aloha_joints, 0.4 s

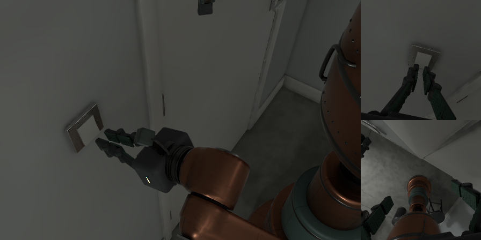R joints 155 -18 137 111 55 90 130, 482 -170 1448, 0 0 -100, 0 -100 0, 138. L joints 35 18 -6 96 -130 64 -21, 687 22 1261, 64 -64 -42, -70 -71 0, 14. Torso joints 623. Camera 617 444 1880, -10 -58 -81, -99 17 -1
[0.602, 0.320, -0.111, 1.680, -2.266, 1.126, -0.361, 0.10, 2.699, -0.313, 2.383, 1.937, 0.959, 1.575, 2.273, 1.00, 0.623]

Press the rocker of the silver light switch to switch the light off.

[0.438, 0.421, -0.025, 1.893, -2.156, 1.194, -0.365, 0.49, 2.699, -0.315, 2.384, 1.938, 0.960, 1.574, 2.273, 1.00, 0.624]
